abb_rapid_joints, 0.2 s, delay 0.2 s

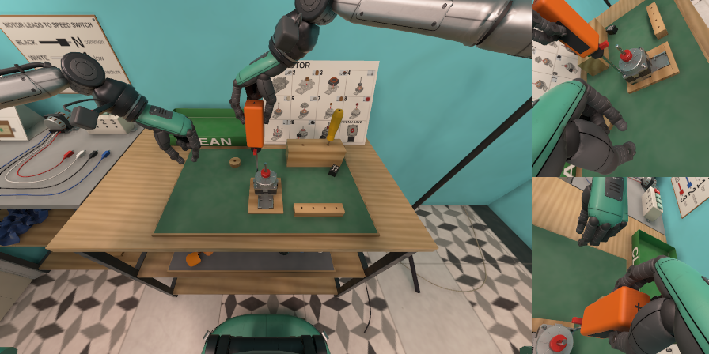R joints 118 29 -97 87 117 -58 -15, 525 28 241, -2 1 -100, 34 94 0, 34, tips 7 22 123, 24 69 124, 8 73 125, -10 43 56, -22 42 51. L joints 116 66 -106 104 122 -60 -45, 485 199 155, 0 0 -100, -26 97 0, 7, tips 15 -31 125, 16 -62 126, 7 -44 74, -10 -40 66, -22 -39 60. Torso joints 224. Base. Head 0 39. Camera 147 0 453, 68 0 -74, 0 -100 0
T_ROB_R: MoveAbsJ [118.0,28.8,-97.0,86.6,117.0,-57.8,-15.3], vmax, fine, tool0;
T_ROB_R: g_MoveTo 34.4;
T_ROB_R: Set_thumb [6.6,21.5,123.3];
T_ROB_R: Set_index [24.0,68.8,124.5];
T_ROB_R: Set_middle [8.5,73.0,124.9];
T_ROB_R: Set_ring [-10.0,43.0,56.1];
T_ROB_R: Set_little [-21.8,41.6,50.9];
T_ROB_L: MoveAbsJ [115.6,66.2,-105.7,103.9,122.0,-60.2,-45.5], vmax, fine, tool0;
T_ROB_L: g_MoveTo 6.6;
T_ROB_L: Set_thumb [15.0,-31.3,124.5];
T_ROB_L: Set_index [15.7,-61.9,125.7];
T_ROB_L: Set_middle [6.6,-43.8,74.4];
T_ROB_L: Set_ring [-10.2,-40.3,65.9];
T_ROB_L: Set_little [-21.7,-39.3,59.6];
Set_torso [223.8];
Set_base [0.0,0.0,0.0];
Set_head [0.1,39.0];

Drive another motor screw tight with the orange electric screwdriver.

T_ROB_R: MoveAbsJ [117.3,28.7,-97.5,86.6,116.7,-57.4,-15.3], vmax, fine, tool0;
T_ROB_R: g_MoveTo 18.4;
T_ROB_R: Set_thumb [24.1,68.0,102.4];
T_ROB_R: Set_index [21.3,48.8,118.2];
T_ROB_R: Set_middle [5.1,47.9,115.0];
T_ROB_R: Set_ring [-10.1,42.9,55.9];
T_ROB_R: Set_little [-21.0,40.8,51.8];
T_ROB_L: MoveAbsJ [115.5,65.9,-105.7,103.5,122.2,-60.2,-45.6], vmax, fine, tool0;
T_ROB_L: g_MoveTo 6.9;
T_ROB_L: Set_thumb [15.5,-30.8,124.4];
T_ROB_L: Set_index [15.6,-61.9,125.7];
T_ROB_L: Set_middle [6.5,-43.8,73.7];
T_ROB_L: Set_little [-21.5,-39.3,59.7];
